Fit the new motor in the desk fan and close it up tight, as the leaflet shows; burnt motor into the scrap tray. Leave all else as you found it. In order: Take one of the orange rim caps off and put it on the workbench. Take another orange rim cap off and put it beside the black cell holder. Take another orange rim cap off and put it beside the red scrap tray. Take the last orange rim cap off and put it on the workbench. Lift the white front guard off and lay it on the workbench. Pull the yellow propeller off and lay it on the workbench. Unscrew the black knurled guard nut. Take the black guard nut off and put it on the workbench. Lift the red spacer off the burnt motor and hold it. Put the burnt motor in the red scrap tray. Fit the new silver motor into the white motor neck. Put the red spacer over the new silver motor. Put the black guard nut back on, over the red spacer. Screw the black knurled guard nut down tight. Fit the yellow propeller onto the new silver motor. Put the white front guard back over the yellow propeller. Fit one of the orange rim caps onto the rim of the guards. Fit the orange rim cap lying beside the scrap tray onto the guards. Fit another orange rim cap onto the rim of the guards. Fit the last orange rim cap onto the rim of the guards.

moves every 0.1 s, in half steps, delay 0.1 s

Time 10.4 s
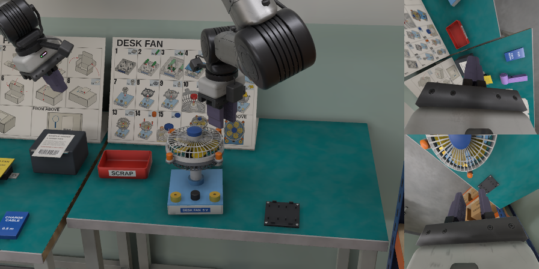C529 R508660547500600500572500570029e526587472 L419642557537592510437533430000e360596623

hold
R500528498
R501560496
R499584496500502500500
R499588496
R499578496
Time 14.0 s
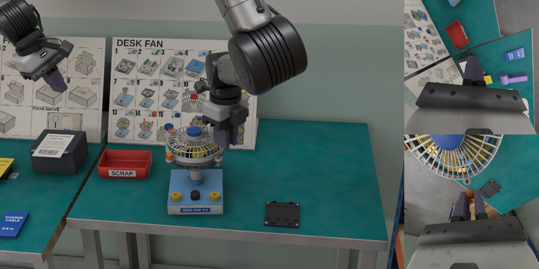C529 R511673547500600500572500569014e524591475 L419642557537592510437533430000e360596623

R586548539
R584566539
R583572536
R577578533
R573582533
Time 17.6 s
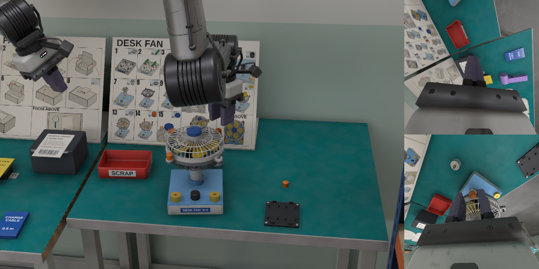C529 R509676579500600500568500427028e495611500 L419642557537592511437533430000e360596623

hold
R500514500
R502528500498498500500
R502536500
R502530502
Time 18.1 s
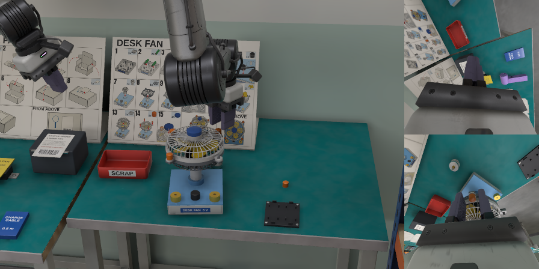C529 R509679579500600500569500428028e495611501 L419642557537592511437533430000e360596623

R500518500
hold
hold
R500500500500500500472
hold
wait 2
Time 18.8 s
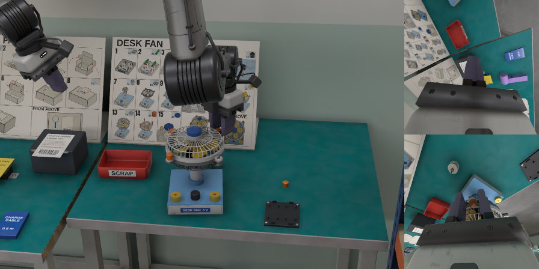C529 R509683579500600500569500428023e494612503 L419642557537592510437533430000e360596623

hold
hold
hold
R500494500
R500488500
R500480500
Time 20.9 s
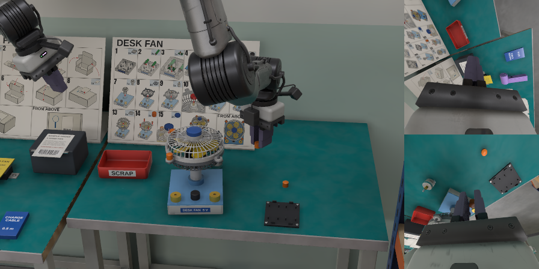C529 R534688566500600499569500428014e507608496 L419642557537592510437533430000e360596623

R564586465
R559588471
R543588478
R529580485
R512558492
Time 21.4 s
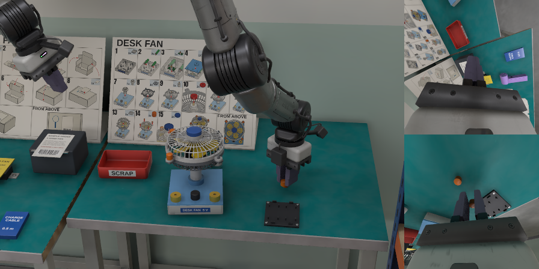C529 R548710558500600500569500428014e513608507 L419642557537592511437533430000e360596623

R503534496500500500514
R498514498
R500504500
hold
hold
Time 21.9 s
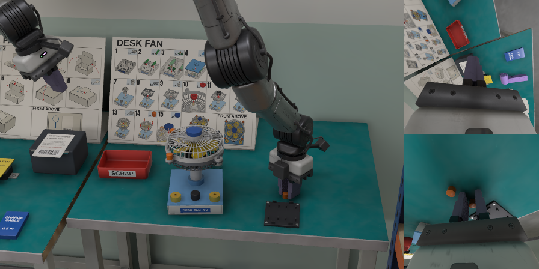C529 R549717557500600500569500428022e514609516 L419642557537592510437533430000e360596623

hold
hold
hold
R500470500
R498436502500498500500
R488404500500492500500
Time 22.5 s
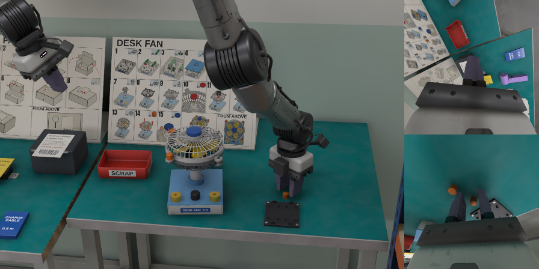C529 R549713558500600500569500428028e514609514 L419642558537592511437533430000e360597623

R474390507500484500500
R455386514500472500500e504478417
R437392520500462500500
R420404523500452502500
R405416528500444502500
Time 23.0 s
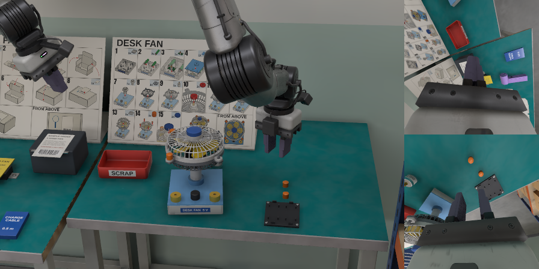C529 R539685561501600500583499445028e514604493 L419642557537592510437533430000e360597623

R394432532500436502500
R385444535500430500500
R381458536500426502500
R377468537500426502500
R377482537500424502500
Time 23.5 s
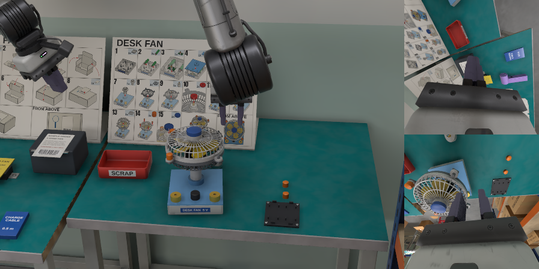C529 R511670569500600500600500501028e513603489 L419642557537592510437533430000e360597623

R376492539500424500500
R379508538500426500500
R385520535500430500500
R413534526500446502500
R446538516500466502500
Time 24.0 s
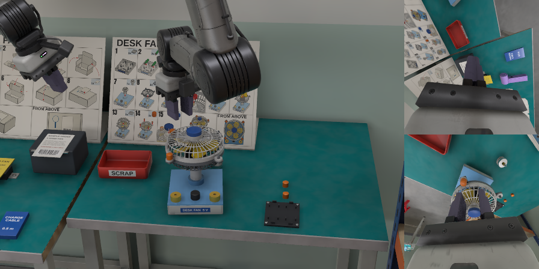C529 R481671578500600500579500561028e509609501 L419642557537592511437533430000e360597623

R476526508500484500500
R491510502
hold
hold
hold
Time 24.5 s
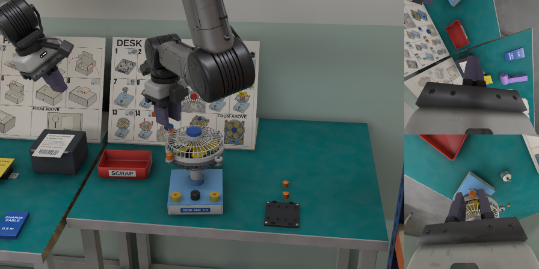C529 R476676580500600500572500569028e506610506 L419642557537592510437533430000e360597623

hold
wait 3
R500514500
R500528500
R498536500
R500530500
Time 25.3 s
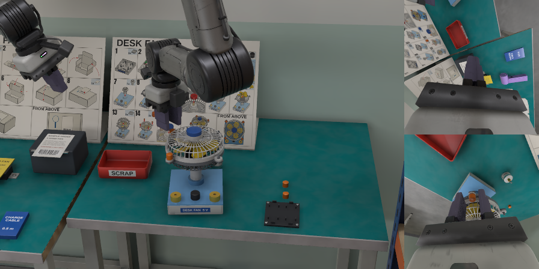C529 R476679580500600500572500569028e506610507 L419642557537592511437533430000e360597623

R500518500
R500506500
hold
R500500500500500502472
hold
hold
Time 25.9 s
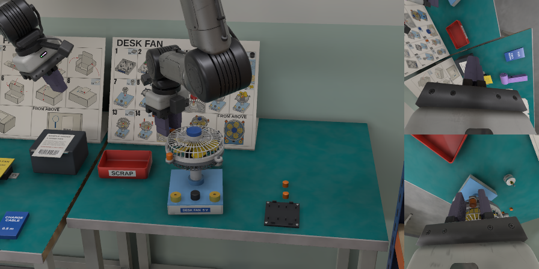C529 R476683580499600500572501569028e505611508 L419642557537592510437533430000e360597623

hold
hold
hold
hold
hold
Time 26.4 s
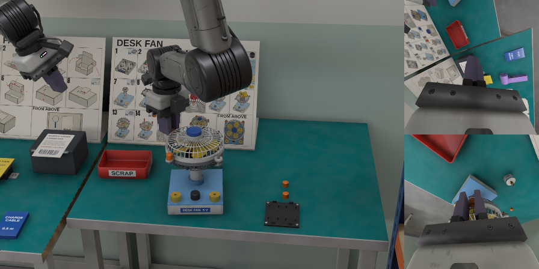C529 R476683580499600500572501569014e505611508 L419642557537592510437533430000e360597623

hold
R500494500
R500488500
R500480500
R500480500
R500486500
R500494500
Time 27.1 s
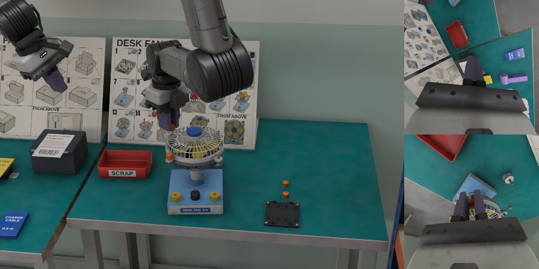C529 R476679580499600500572501569014e506610507 L419642557537592510437533430000e360597623

hold
hold
R499480504500496500500
R498462512500488500500
R493468527500472500500
R487496544500454500500
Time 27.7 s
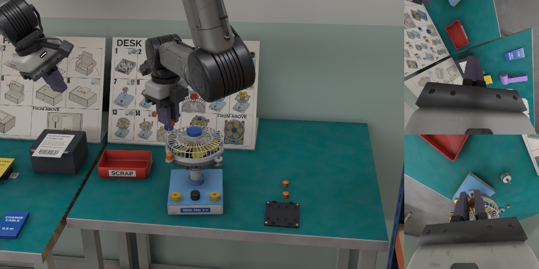C529 R476675581499600500570501571014e507610507 L419642557537592510437533430000e360597623

R483538558500442500500
R484570562500436500500
R483592556500442500500
R487600546502452500500
R490606531502466500500
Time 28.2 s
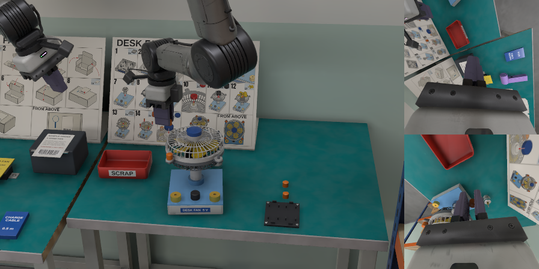C529 R472686594500600499529501596014e508611526 L419642557537592511437533430000e360597623

R495608517502478500500
R496600509500490500500
R497588504500496500500
R500560500
R501536496500500500514
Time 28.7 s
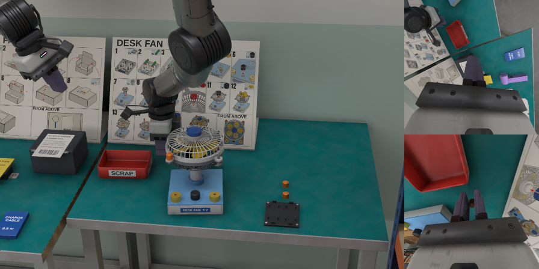C529 R471712599500600500511500599014e495611543 L419642557537592511437533430000e360597623

R502514498
hold
hold
hold
hold
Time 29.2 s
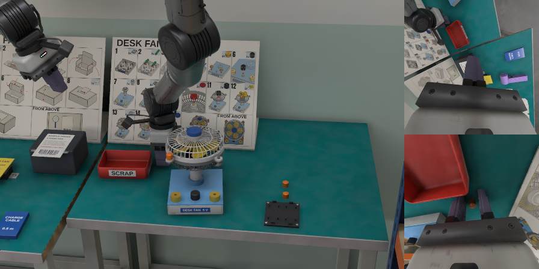C529 R471717599500600500511500599028e491611547 L419642557537592511437533430000e360597623

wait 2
R500474500
R500444500
R503410496500504500500e566502444
R502392492500510500500e567498440
R502384480500526500500
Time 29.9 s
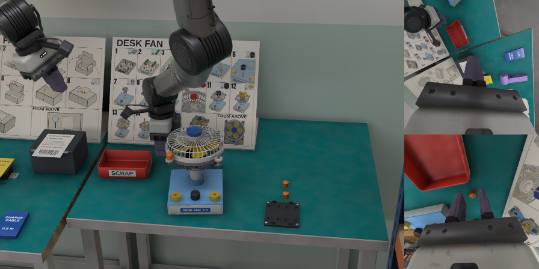C529 R471706598500600500512500599028e499611539 L419642557537592510437533430000e360597623

R503388464500544500500
R504400448500564500500
R504412436500580500500
R506432428500588500500
R506446426498592500500
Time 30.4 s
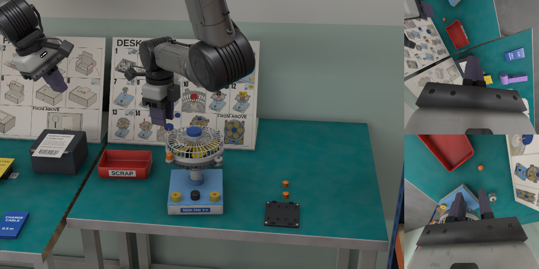C529 R472679589500600500553500585028e507611518 L419642557537592510437533430000e360597623

R506462428498592500500
R504472427500592500500
R504480425500592500500
R506486426500592500500
R506494426500592500500
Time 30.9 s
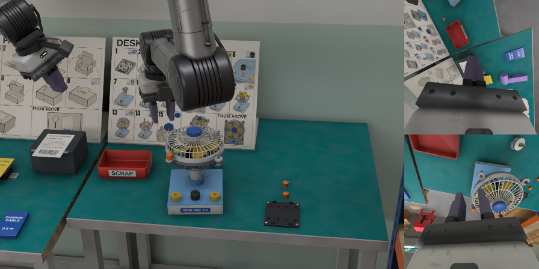C529 R473669570499600500598501521028e496609493 L419642557537592510437533430000e360597623

R506502426498592500500
R506512426498592500500e444466430
R505522432500588498500e446466441
R504532446500568498500
R501536464500544500500
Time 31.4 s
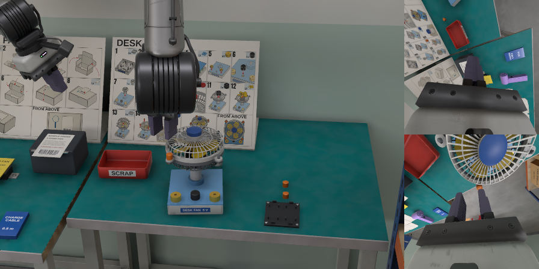C529 R475671552500600500582500443028e481601474 L419642557537592510437533430000e360596623

R501524484500522500500
R501510494
hold
hold
hold
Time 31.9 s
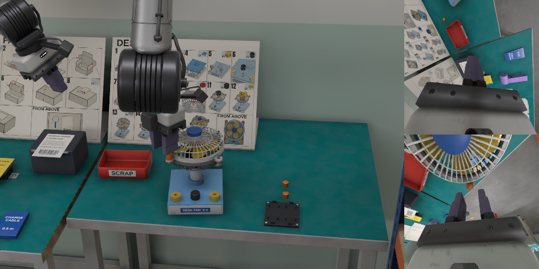C529 R475676547500600500569500427028e477599471 L419642557537592510437533430000e360596623

R500514500
R500530502
R498536502
R498530502
R500518500
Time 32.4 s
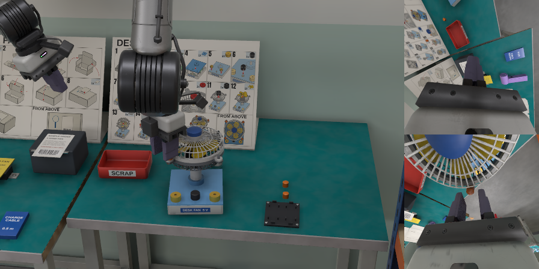C529 R475680547500600500569500427028e477600473 L419642557537592511437533430000e360596623

hold
hold
R500500498500500500472
hold
hold
hold
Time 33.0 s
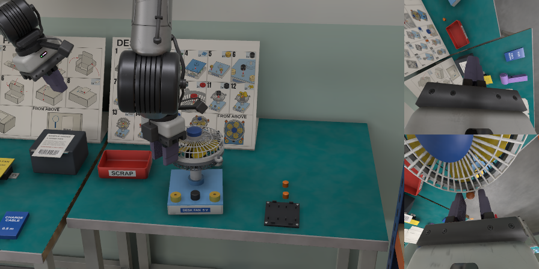C529 R475683547500600500569500427028e477601473 L419642557537592510437533430000e360596623

hold
hold
R500498500
R500494500
R500486500
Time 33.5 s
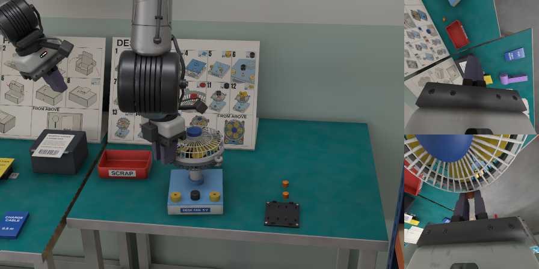C529 R475683547500600500569500427014e477601473 L419642557537592510437533430000e360596623

R500480500
R500480500
R500486500
hold
hold
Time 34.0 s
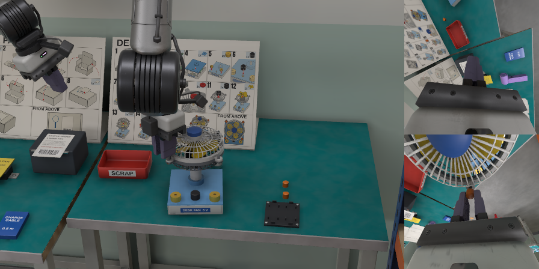C529 R475679547500600500569500427014e477600472 L419642557537592510437533430000e360596623

hold
R509474498500496500500
R525448495500490500500
R562442484500476500500
R595458474500462500500
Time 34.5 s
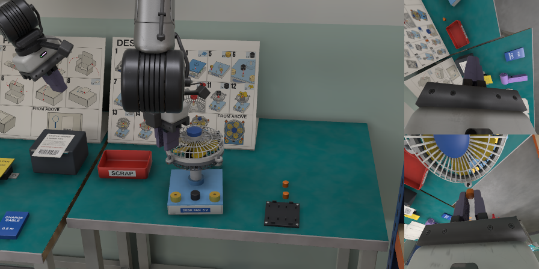C529 R478672546500600500572500431014e479599470 L419642557537592510437533430000e360596623

R616488468500452500500
R619518466500450500500
R612548467500454500500
R601568471500458500500
R587588474500464500500
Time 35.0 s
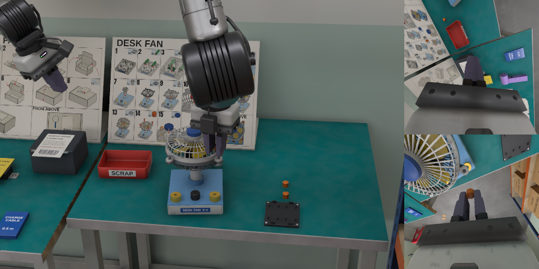C529 R507675538500600500594500465014e504592465 L419642557537592510437533430000e360596623

R573600480500470500500
R556612484500476500500
R541616490500482500500
R524614492500490500500
R513604496500494498500
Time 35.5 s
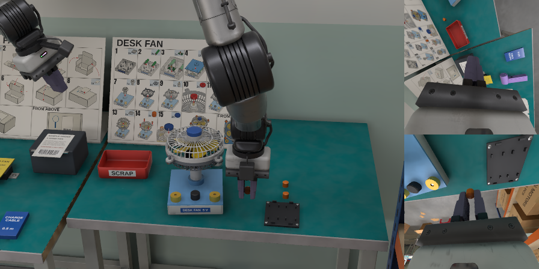C529 R522703534499600500599501487014e512597475 L419642557537592511437533430000e360596623

R504576499
R500546498500500500514
R500518498
hold
hold
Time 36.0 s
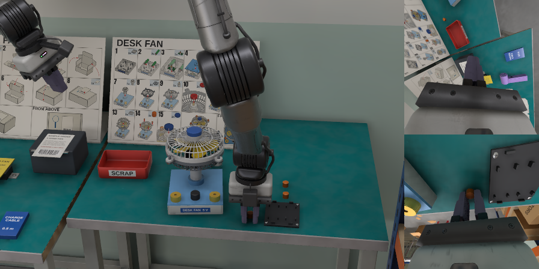C529 R523717533500600500599501488015e510604488 L419642557537592510437533430000e360596623

hold
R500500498
hold
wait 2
R500470500
R498436502e518472450
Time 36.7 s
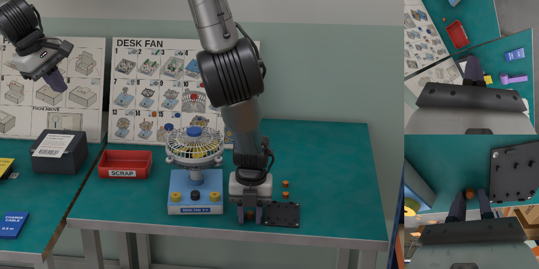C529 R523716533500600500599500488028e510604488 L419642557537592511437533430000e360596623

R495404503
R490386510500500500503
R482376519
R472378527500502500507
R460384539
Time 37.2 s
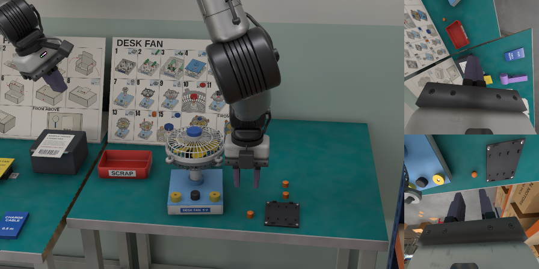C529 R520690536500600500599500488035e514594473 L419642557537592510437533430000e360596623

R447394551500502500506
R435408563500502500500
R425426573500504500506
R415454583500504502500
R413480583500504502503
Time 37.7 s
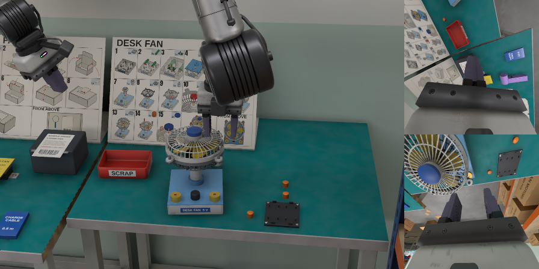C529 R505666550500600500599500486047e511594471 L419642557537592511437533430000e360596623

R429508570500504500500
R452524546
R477522522
hold
hold
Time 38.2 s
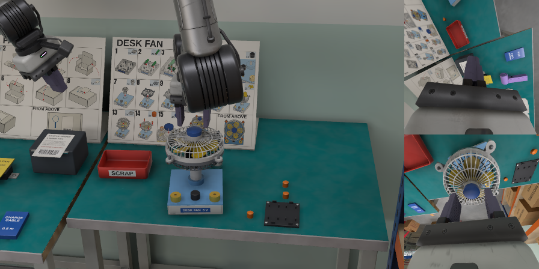C529 R492669563500600500599500484050e501604484 L419642557537592511437533430000e360596623

hold
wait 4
R500518500
R500534500
R500540500
R502532500
